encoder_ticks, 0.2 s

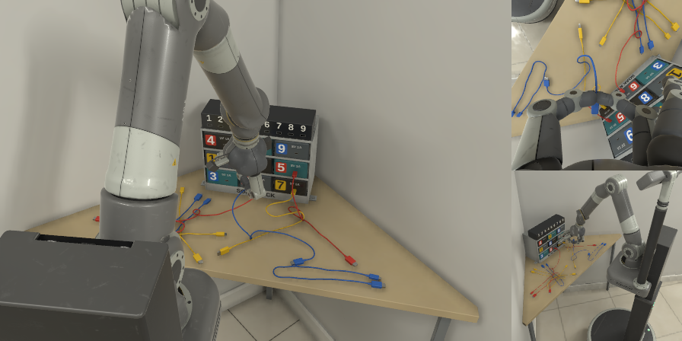R joints 11 22 -4 123 12 25 -70, 554 -98 192, 25 3 -97, 80 55 23, 0, tips 0 -11 158, 30 112 167, 0 7 161, -30 112 167. Torso joints 813. Base. Camera -419 -239 955, 80 10 -59, 12 -99 -1
2171,2301,2007,3453,2182,2330,1249,0,0,-11,158,30,112,167,0,7,161,-30,112,167,813,0,0,2048

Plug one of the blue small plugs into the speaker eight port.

2245,2376,2086,3373,2131,2370,1058,0,0,-2,152,30,111,168,0,-10,150,-30,111,167,813,0,0,2048
